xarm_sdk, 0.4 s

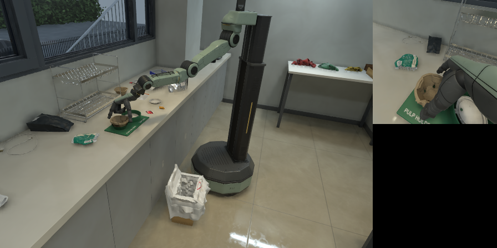R 856 410 880, 17 40 -90, 92 -39 0, 82, tips 19 -13 147, 19 125 148, 8 52 89, -14 48 80. Base. Camera 712 1739 1534, -17 -87 -47, -98 17 4
arm.set_servo_cartesian([856.2, 409.7, 879.7, 180.0, -25.6, 67.0])
arm.set_gripper_position(607)
arm.move_thumb(19.4, -12.8, 147.2)
arm.move_index(19.4, 125.1, 148.3)
arm.move_middle(8.3, 52.0, 89.2)
arm.move_ring(-13.6, 48.5, 79.7)
base.move(0.0, 0.0, 0.0)

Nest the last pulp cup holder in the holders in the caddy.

arm.set_servo_cartesian([853.7, 401.6, 913.2, 180.0, -25.6, 67.0])
arm.set_gripper_position(609)
arm.move_thumb(19.5, -13.6, 147.4)
arm.move_index(19.5, 125.2, 147.9)
arm.move_middle(8.3, 52.1, 88.8)
arm.move_ring(-13.6, 48.5, 79.9)
base.move(0.1, 0.0, 0.0)
